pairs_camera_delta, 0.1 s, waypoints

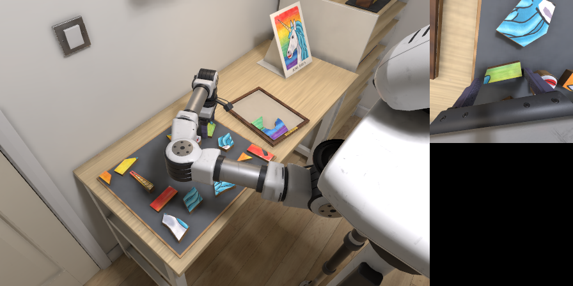R -25 -68 1152, 0 67 74, -25 72 -65, 94. Base. Camera 842, 0 -67 -74

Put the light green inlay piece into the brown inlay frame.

position x=+0 y=+1 z=+2 rotation rx=+0.1 ry=-0.2 rz=+0.3 grip=-40 | base forward=+0 left=+0 turn_left=+0.0
